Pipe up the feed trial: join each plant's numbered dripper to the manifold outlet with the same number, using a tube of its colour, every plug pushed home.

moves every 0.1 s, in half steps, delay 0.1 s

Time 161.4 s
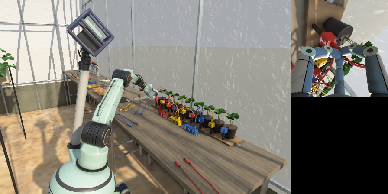C517 R528610622572563529560423521000t500495630i509504634m492504634e466552521

hold
hold
R504496500
R504494500
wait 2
R502504500t500513489i475488474m525488474
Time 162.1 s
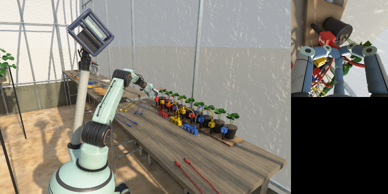C517 R528609622572564529560423521000t500493630i508502635m492503634e466552521

R502510500t500504495i487495486m513495486
R502506500t500492501i502504496m498503496
R500498500t500487503i508507498m492507498
R494482497i509508500m490508500
R481466488496498500500t500490503
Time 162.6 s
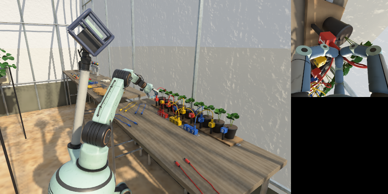C517 R528609622572563529560423521011t500485631i512506631m489506631e466552521

R463460469486488503500t500497501i503502501m496502501
R450468450474476506500
R448484434463466509500t500501500m501499500
R454504430457462512500
R458518431455460512500
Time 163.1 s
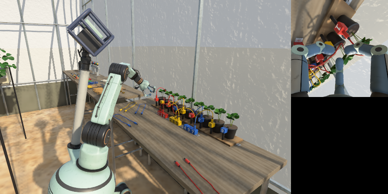C517 R516602610562573528556433549023t500480633i517510633m483510632e463541510

R460524431453460512500
R460524431451460512500
R460524431451458512500
R460526431453458512500
R460526433453460512500
